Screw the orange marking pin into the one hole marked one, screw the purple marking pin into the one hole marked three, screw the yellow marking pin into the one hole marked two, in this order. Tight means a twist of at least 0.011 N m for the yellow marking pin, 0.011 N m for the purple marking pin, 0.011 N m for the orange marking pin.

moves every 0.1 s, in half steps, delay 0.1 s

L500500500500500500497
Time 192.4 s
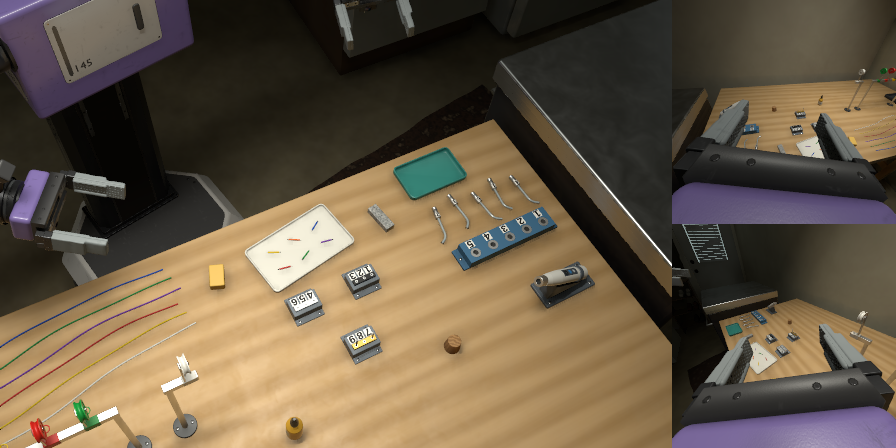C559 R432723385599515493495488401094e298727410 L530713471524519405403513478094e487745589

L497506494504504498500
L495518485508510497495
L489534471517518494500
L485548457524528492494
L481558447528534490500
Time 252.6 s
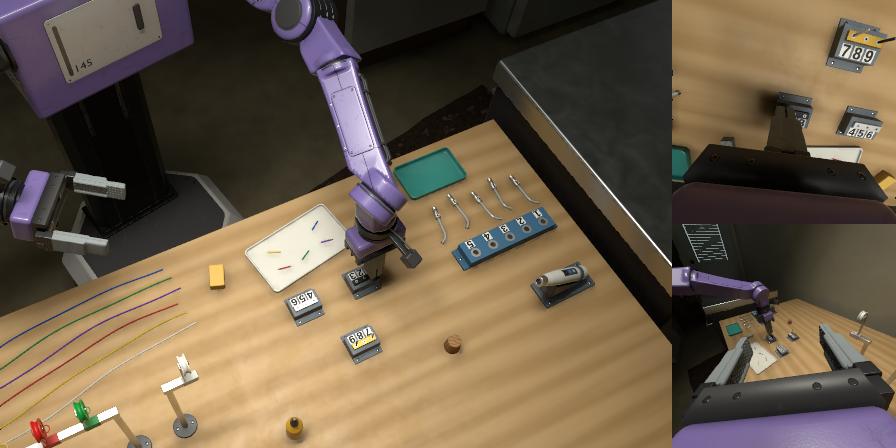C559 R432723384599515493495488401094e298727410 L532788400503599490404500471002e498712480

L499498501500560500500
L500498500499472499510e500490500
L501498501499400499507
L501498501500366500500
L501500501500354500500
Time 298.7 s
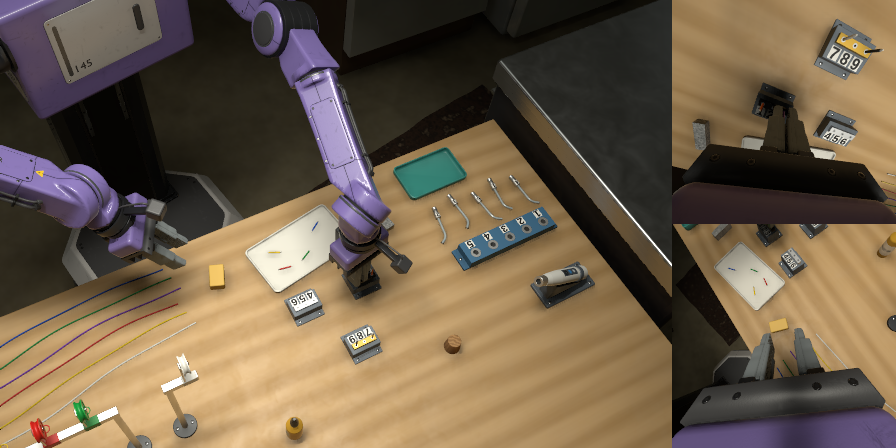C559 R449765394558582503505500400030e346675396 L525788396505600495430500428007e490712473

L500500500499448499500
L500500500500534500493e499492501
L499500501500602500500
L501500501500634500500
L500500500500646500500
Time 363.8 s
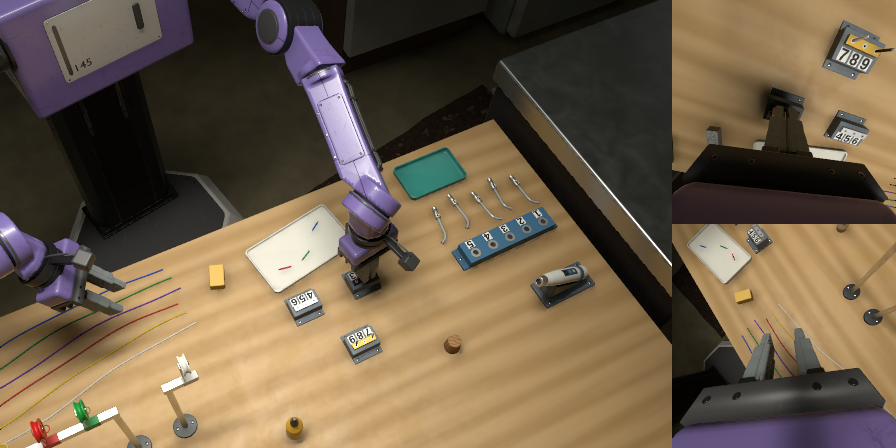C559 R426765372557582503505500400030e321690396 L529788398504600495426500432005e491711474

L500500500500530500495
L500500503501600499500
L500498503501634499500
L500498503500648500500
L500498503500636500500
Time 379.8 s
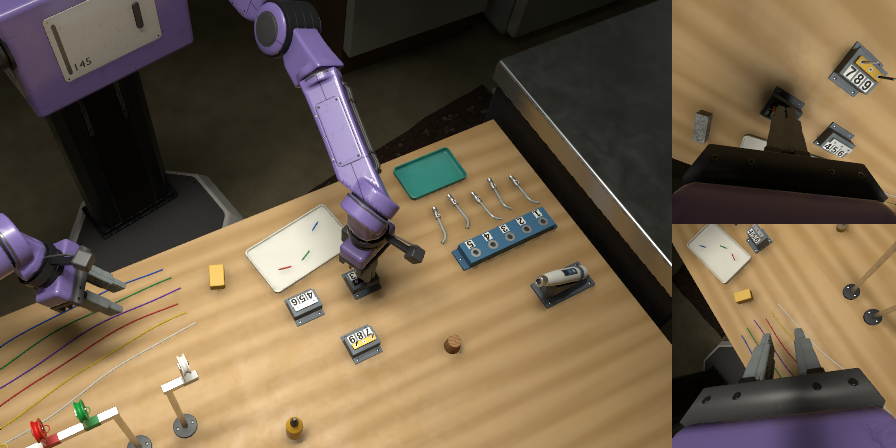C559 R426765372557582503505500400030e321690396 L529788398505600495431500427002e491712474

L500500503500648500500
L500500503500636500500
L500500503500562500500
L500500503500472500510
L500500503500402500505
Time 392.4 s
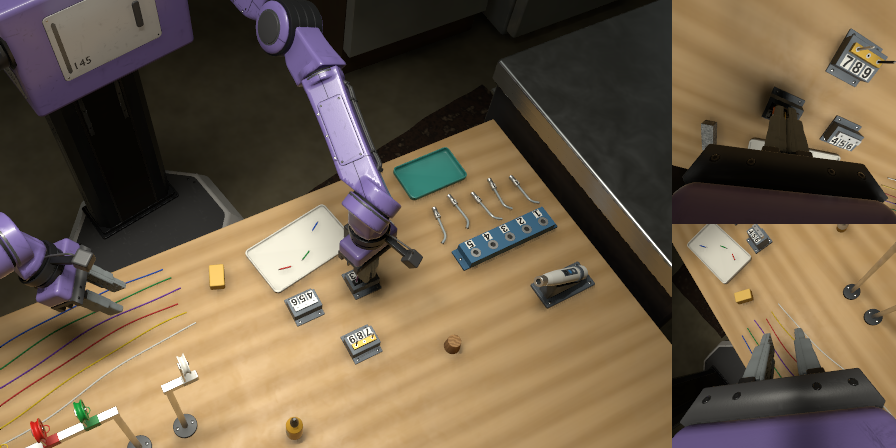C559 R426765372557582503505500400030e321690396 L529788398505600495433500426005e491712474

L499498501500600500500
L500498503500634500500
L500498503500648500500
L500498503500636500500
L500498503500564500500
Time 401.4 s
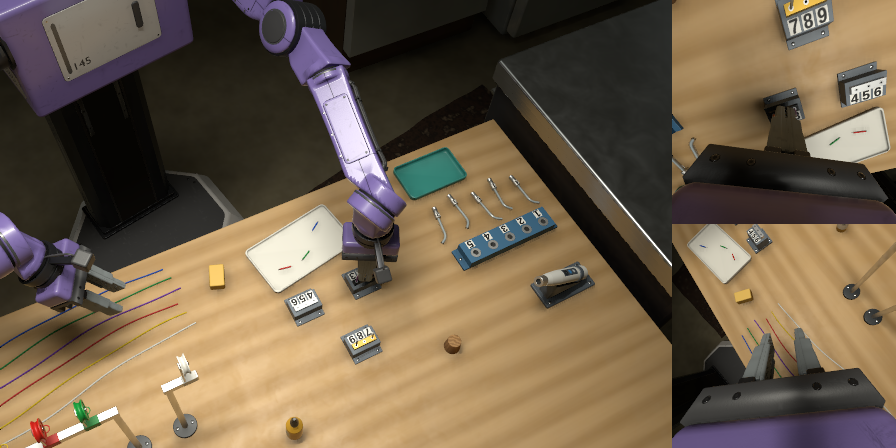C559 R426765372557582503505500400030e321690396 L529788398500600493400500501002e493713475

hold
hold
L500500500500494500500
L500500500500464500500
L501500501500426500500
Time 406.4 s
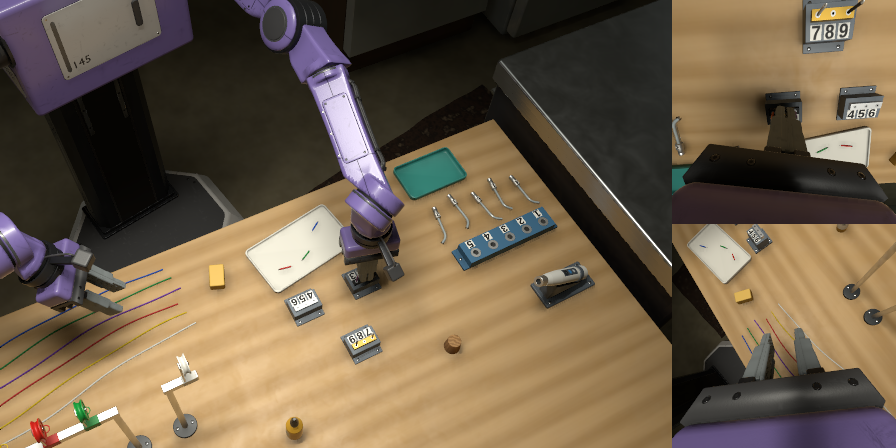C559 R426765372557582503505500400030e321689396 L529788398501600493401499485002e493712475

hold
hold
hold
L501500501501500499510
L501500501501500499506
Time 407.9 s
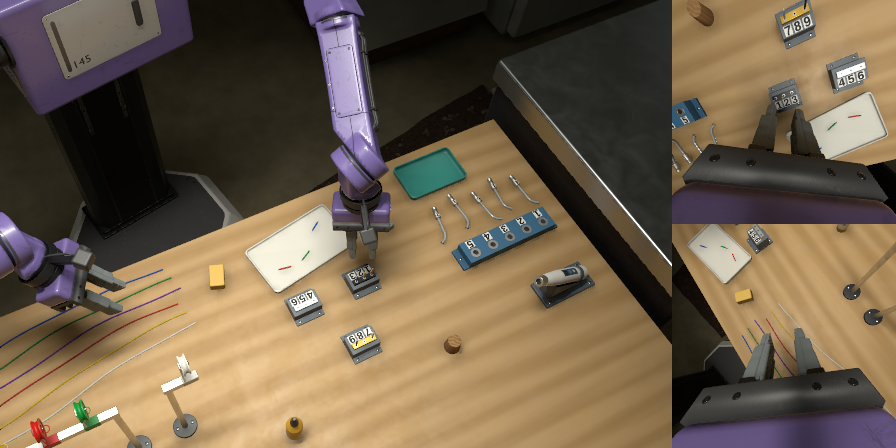C559 R426765372557582503505500400030e321689396 L527775403511597479401513508024e501689490

L475480534479536473500e495432553
L476484535480534471500e482434540
L479488535482534470500
L477492534483532468500
L479494535483532468503
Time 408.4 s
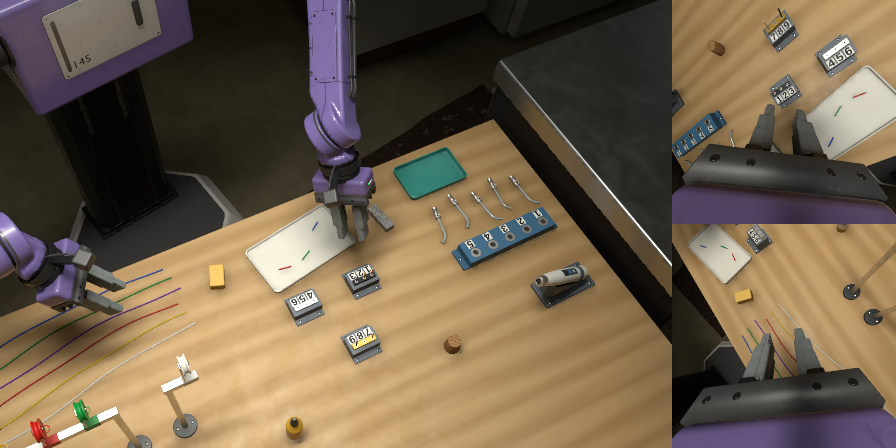C559 R426765372557582503505500400030e321689396 L522771410523589461410535528028e500675500

L479496535485528470500e430440490
L480500536489526474500e466464507
L480500531489522476500e511492529
L484500523492518479500e536508538
L489498515495524476500e530508530
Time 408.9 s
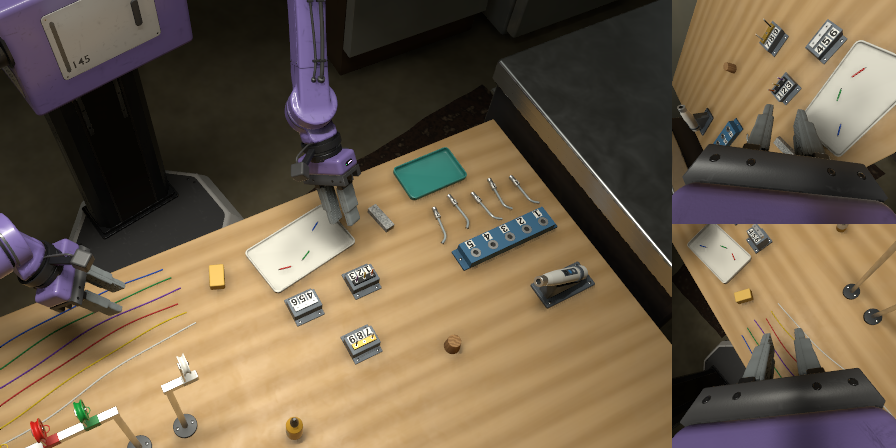C559 R426765372557582503505500400030e321689396 L518771417532579448426555539031e492665501

L495496506511548458500e494494503
L496498502527576441500e461482478
L497498500541594426500
L497500500546602420500
L500500500548604419500
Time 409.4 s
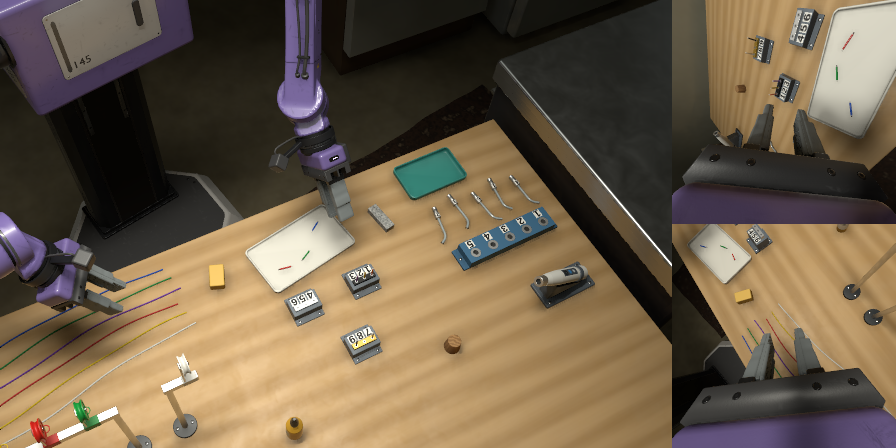C559 R426765372557582503505500400030e321689396 L517770418534574442464567565031e490664502

L501500501548604419500
L501500501548604419500
L501500501549604417500
L500500500549606417500
L500500500549606417500
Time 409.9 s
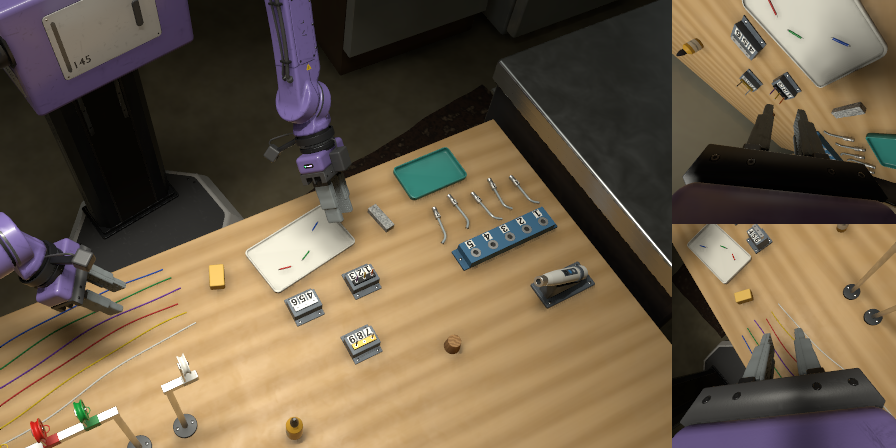C559 R426765372557582503505500400030e321689396 L517770418534574442552537577031e479661495

L500500500548604419500
L501500501548604419500
L500500503548604419500
L499500501548604419500
L499500501548606419500
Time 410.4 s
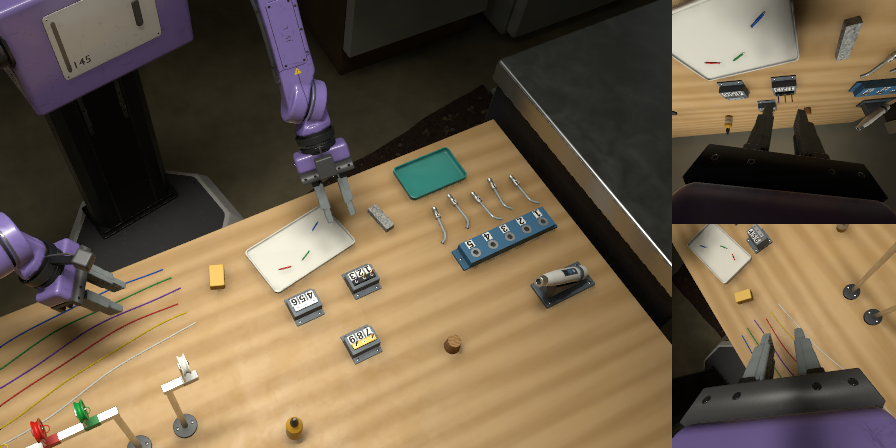C559 R426765372557582503505500400030e321689396 L517770418534574442594468514031e470661489

L500498500548606419500
L500498500546606417500e458506475
L500500500546604417500e470506483
L500500500546604417500e483504489
L500502500549604417500e494502497
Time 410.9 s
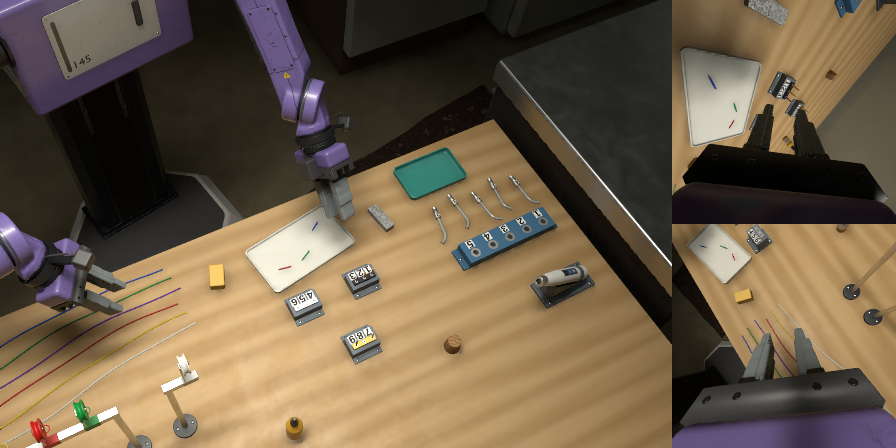C559 R426765372557582503505500400030e321689396 L517770418534574442554434447031e463662486

L501500501549606417500e500500500
L500500500549606417500e501500501
L500500500549606417500e500500500
L500498500546606417500e497500497
L500498500546606417500e497500497
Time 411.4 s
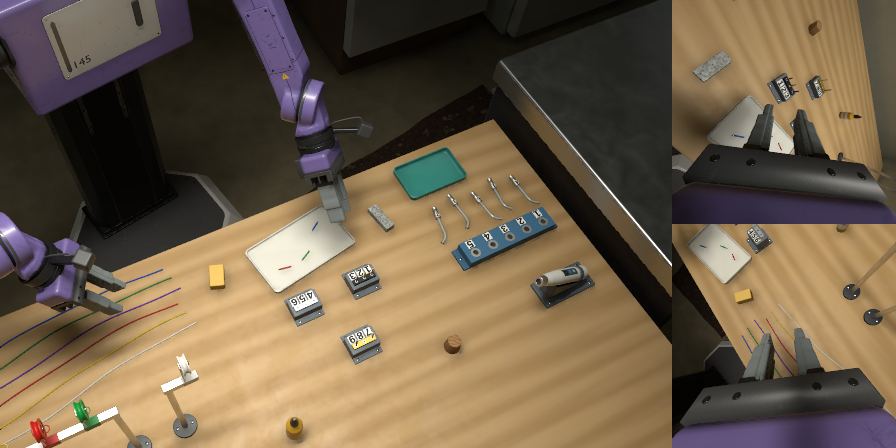C559 R426765372557582503505500400030e321689396 L517770418534575443458458420031e463662486

L500500500544598426500e499500499
L500500500532568448500e500500500
L500500500
hold
L500500500501504496500
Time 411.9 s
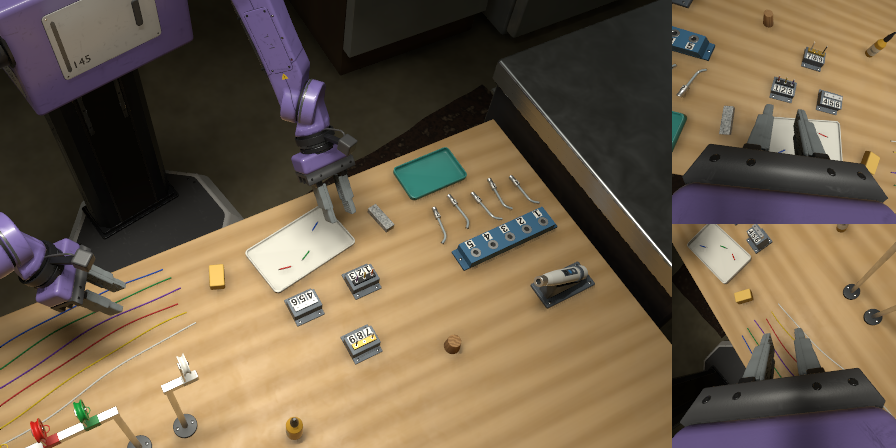C559 R426765372557582503505500400030e321689396 L517770418534575443415498447031e463662485

hold
hold
hold
hold
hold
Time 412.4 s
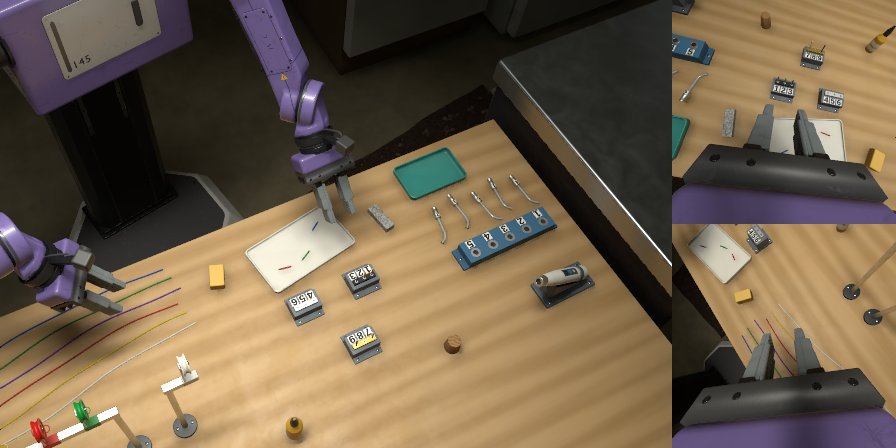C559 R426765372557582503505500400030e321689396 L517770418534574442414500449031e462662485

hold
hold
hold
hold
hold
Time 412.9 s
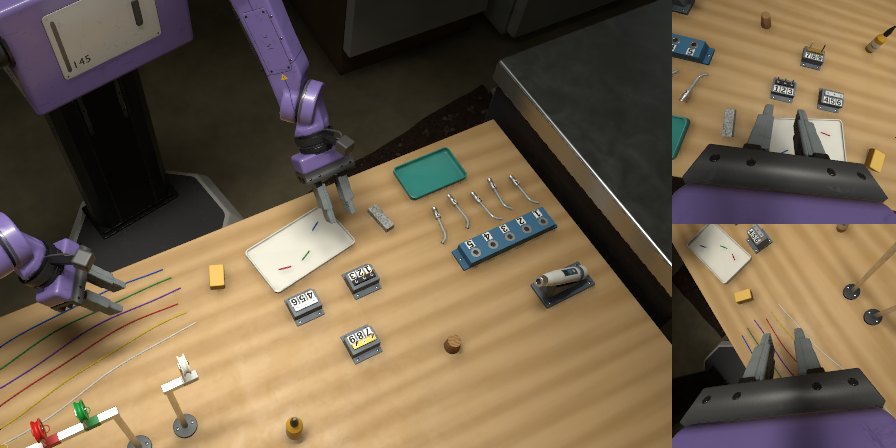C559 R426765372557582503505500400030e321689396 L517770418534574442414500449031e462662485

hold
hold
hold
hold
hold
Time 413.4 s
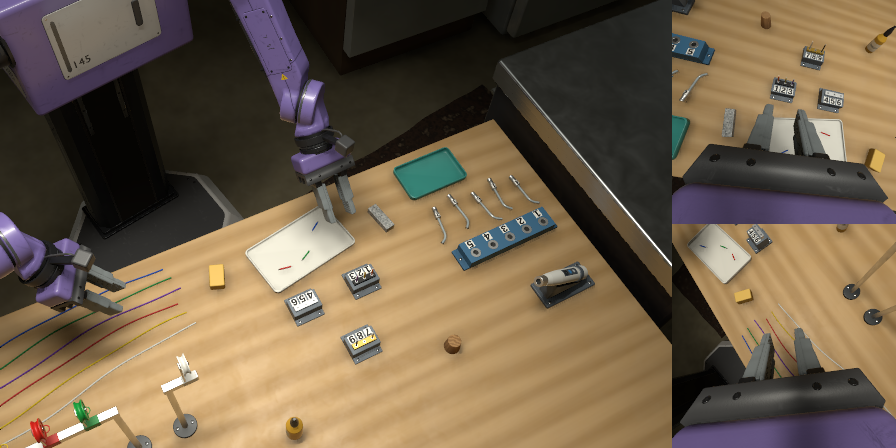C559 R426765372557582503505500400030e321689396 L517770418534574442414500449031e462662485

done
